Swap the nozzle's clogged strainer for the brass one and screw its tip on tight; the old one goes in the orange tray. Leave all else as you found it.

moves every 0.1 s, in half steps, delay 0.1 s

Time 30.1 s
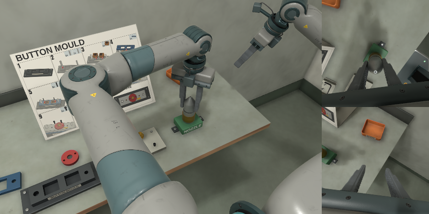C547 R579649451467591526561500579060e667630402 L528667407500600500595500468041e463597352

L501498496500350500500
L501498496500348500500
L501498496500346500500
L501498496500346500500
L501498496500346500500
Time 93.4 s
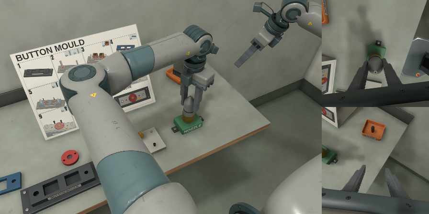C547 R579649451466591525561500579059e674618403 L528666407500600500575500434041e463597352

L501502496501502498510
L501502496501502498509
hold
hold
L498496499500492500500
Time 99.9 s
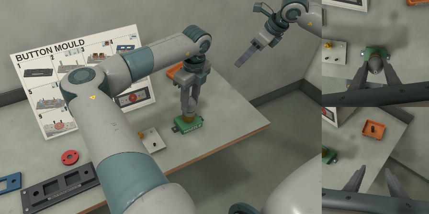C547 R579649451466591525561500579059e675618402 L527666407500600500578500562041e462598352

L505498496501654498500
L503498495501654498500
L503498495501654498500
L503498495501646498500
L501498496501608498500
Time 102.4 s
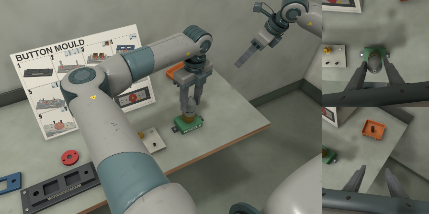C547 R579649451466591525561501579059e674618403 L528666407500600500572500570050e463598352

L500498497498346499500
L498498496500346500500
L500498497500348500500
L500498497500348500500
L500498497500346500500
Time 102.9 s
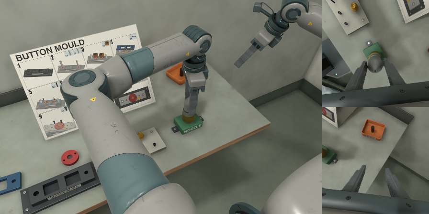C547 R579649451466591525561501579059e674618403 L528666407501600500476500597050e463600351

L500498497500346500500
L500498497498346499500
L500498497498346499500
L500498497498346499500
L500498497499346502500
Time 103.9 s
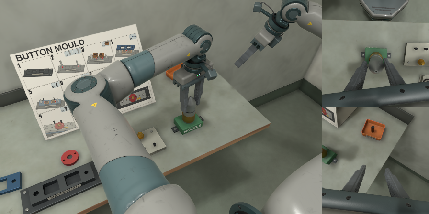C547 R579649451466591525561501579059e674618403 L528666407501600500428500431050e463604351

L498496499500346500500
L498498499500346500500
L500498497498354499500
L500498497498392499500
hold
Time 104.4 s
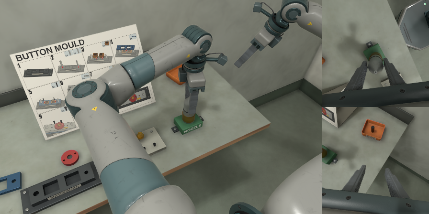C547 R579649451466591525561501579059e674618403 L528666407501600500522500402050e464608351

L498498496
L500498497500492500460
L500498497500498500460
L500498497500500500460
L500498497500500500490
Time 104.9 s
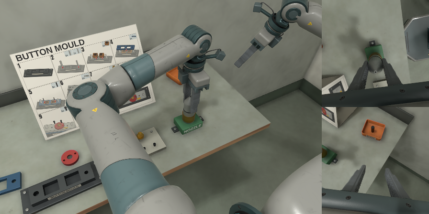C547 R579649451466591525561501579059e674618403 L528666407501600500539499408041e464609351

L500498497500508500490
L500498497502546501490
L500498497502592501500
L500498497502628501500
L500498497503644500500
L498498499503650500500
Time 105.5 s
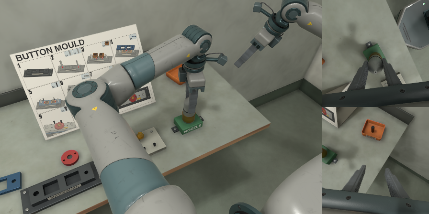C547 R579649451466591525561500579059e674618403 L528666406501600500502500400041e464607351

L498498499503652500500
L498498499503652500500
L500498500503654500500
L499498502503654500500
L500498503502654497500
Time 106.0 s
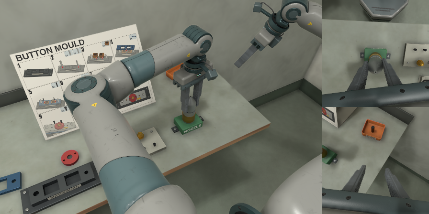C547 R579649451466591525561500579059e674618403 L528666406500600499416500446041e463604351

L500498503502654497500
L502498501502654497500
L503498502502654497500
L503498502502654497500
L503498502502654497500
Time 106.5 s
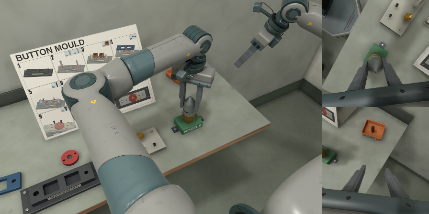C547 R579649451466591525561500579059e674618403 L528666406500600499411500546041e463602352

L504498501502654497500
L504498501502654497500
L506498499501654498500
L506498499501654498500
L506498499501654498500
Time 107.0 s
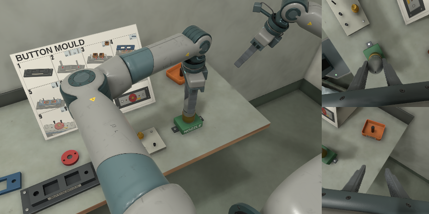C547 R579649451466591525561500579059e674618403 L527666406500600500496500600041e462600351

L506498499501654498500
L507498497501654498500
L505498496501654498500
L505498496501654498500
L505498496501654498500
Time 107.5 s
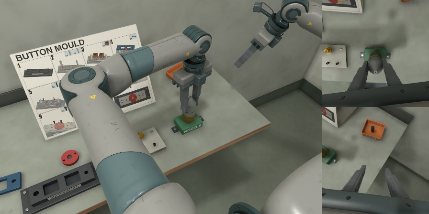C547 R579649451466591525561501579059e675618402 L527667407500600500584500554041e462598352

L503498495501654498500
L503498495501654498500
L503498495501646498500
L501498496500608500500
L501498496
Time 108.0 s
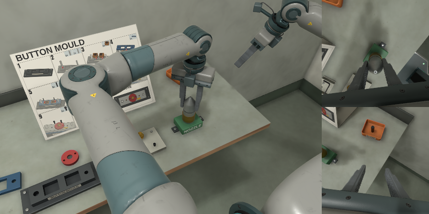C547 R579649451466591525561501579059e675618403 L528667407500600500589500455041e463597352

hold
hold
hold
hold
L501498496500500500510
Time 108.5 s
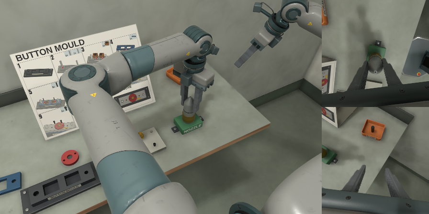C547 R579649451466591525561501579059e674618403 L528667407500600500574500433041e463597352

L501498496500500500509
hold
hold
L498498499500492500500
L498498499500456500500
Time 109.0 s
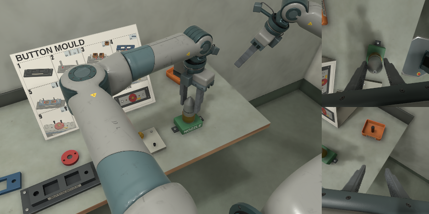C547 R579649451466591525561500579059e674618403 L528667406500600500574500432050e463597352

L500498497498412499500
L500498497498376499500
L500498497500358500500
L500498497500352500500
L500498497500352500500
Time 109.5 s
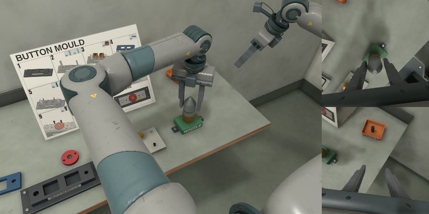C547 R579649451466591525561501579059e674618403 L528667407501600500598499482050e463597352

L500498497500352500500
L498498496500350500500
L498498496500350500500
L500498497500350500500
L500498497498350499500
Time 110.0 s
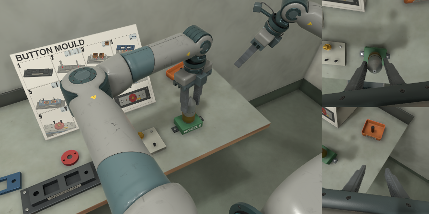C547 R579649451466591525561501579059e674618403 L528667407500600500567500574050e463599352

L500498497498350499500
L500498497500350500500
L500498497500350500500
L500498497500350500500
L500498497500350500500
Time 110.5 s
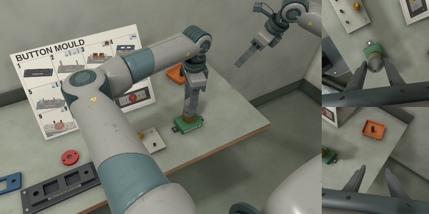C547 R579649451466591525561501579059e674618403 L528667407501600500472500596050e463600352

L500498497500350500500
L500498497500350500500
L500498497500350500500
L500498497500350500500
L500498497500350500500
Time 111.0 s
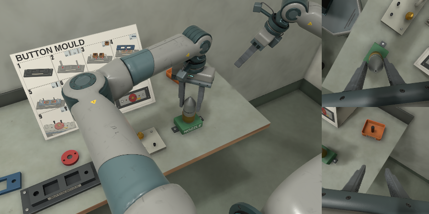C547 R579649451466591525561501579059e674618403 L528667407501600500403501526050e463602351

L500498497500350500500
L500498497498350499500
L500498497498358499500
L500498497498396499500
L500498497500440500500
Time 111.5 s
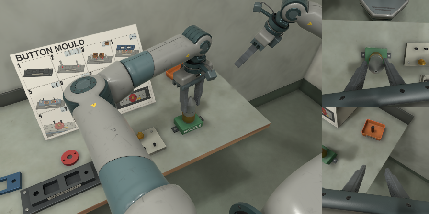C547 R579649451466591525561501579059e674618403 L528667407501600500427501432050e463605351

hold
L500498497500492500460
L498498499500498500460
L500498500500500500460
hold
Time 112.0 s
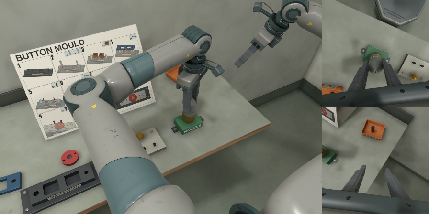C547 R579649451466591525561500579059e674618403 L528667406501600500447500415040e463606351

L500498500500508500500
L500498500502546501500
L500498500502590501500
L500498500503624500500
L500498500503642500500
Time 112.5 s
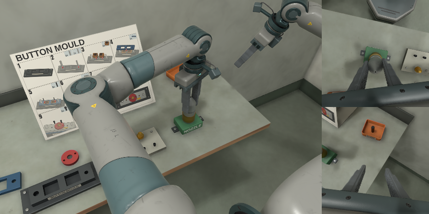C547 R579649451466591525561500579059e674618403 L528667406501600500427500432040e463605351

L500498500503648500500
L502498501503652500500
L502498501503652500500
L502498501503652500500
L503498502502652497500
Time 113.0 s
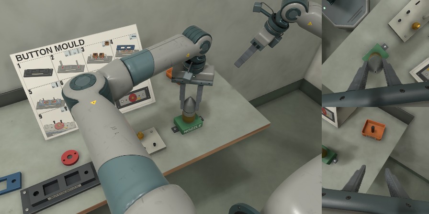C547 R579649451466591525561500579059e674618403 L528667406500600499403500524040e463602351

L503498502502652497500
L504498501502652497500
L504498501502652497500
L504498501502652497500
L506498499502652497500
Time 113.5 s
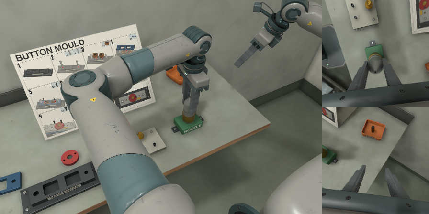C547 R579649451466591525561500579059e674618403 L527667406500600500470500595040e463600352

L506498499501652498500
L506498499501652498500
L506498499501654498500
L505498496501654498500
L505498496501652498500
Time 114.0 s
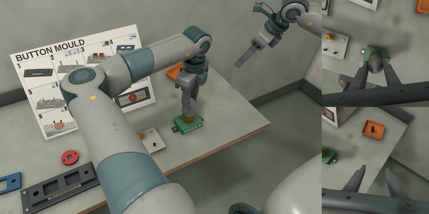C547 R579649451466591525561500579059e675618403 L527667407500600500566500575040e463599352

L505498496501652498500
L505498496501652498500
L503498495501652498500
L503498495501652498500
L502498497501646498500
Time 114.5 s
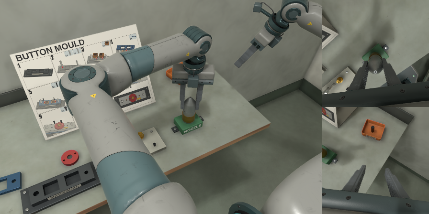C547 R579649451466591525561501579059e675618403 L528667407500600500599500484040e463597352

L502498497501608498500
L501498496498566499500
L501498496500532500500
hold
hold
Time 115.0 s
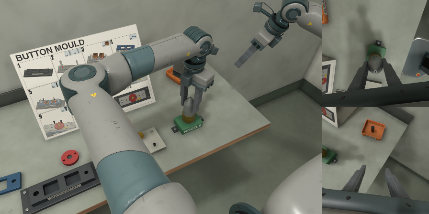C547 R579649451466591525561500579059e675618403 L528667407500600500575500434041e463597352

hold
L502498497498510499500
L502498497498516499500
hold
L501498496501510498500
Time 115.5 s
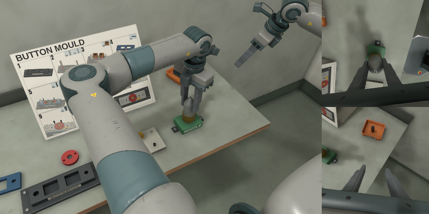C547 R579649451466591525561501579059e674618403 L528667407500600500571500429041e463597352

hold
hold
hold
L501498496498500499510
hold
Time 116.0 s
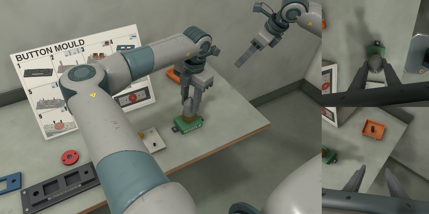C547 R579649451466591525561501579059e675618403 L528667407501600501569500427040e462597352

hold
L497498498500500500500
L497498498500492500500
L498498499500456500500
L500498497500412500500
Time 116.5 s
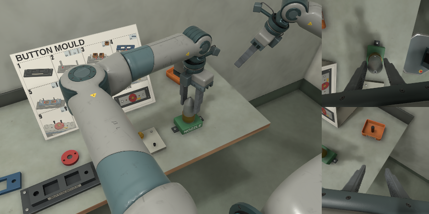C547 R579649451466591525561501579059e674618403 L528667407501600500570499429050e462597352

L500498497500378500500
L500498497500362500500
L500498497500356500500
L500498497498362499500
L500498497498398499500
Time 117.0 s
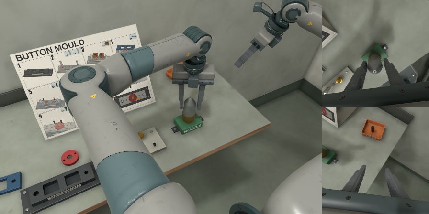C547 R579649451466591525561501579059e674618403 L528667407501600500600499503050e462598352

hold
L500498497500474500500
L500498497500492500460
L500498497500498500460
L502498497500500500460
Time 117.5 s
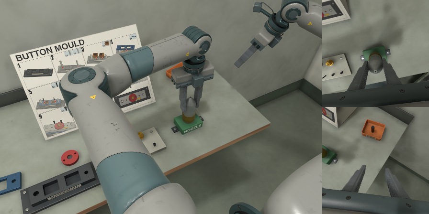C547 R579649451466591525561500579059e674618403 L528667406500600500593500538041e462598351

hold
L502498497501508498500
L502498497501542498500
L501498498501584498500
L501498498501618498500
L503498500501632498500
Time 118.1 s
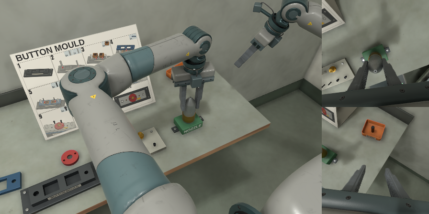C547 R579649451466591525561500579059e675618403 L528667406500600499600500507041e463598352

L503498500501640498500
L502498497502636497500
L503498500502600497500
L503498500502560497500
L501498498501528498500
